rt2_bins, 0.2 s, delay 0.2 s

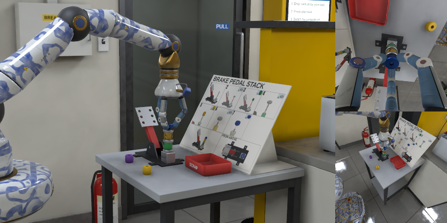R 609 189 972, 0 1 -100, -99 16 0, 25, tips 0 -19 146, 18 11 146, -19 12 146. Camera 171 -1291 1271, 28 95 -16, 96 -28 0

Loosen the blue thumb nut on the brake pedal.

0 128 128 128 128 128 130 236 128 128 128 128 128 128 129 129 128
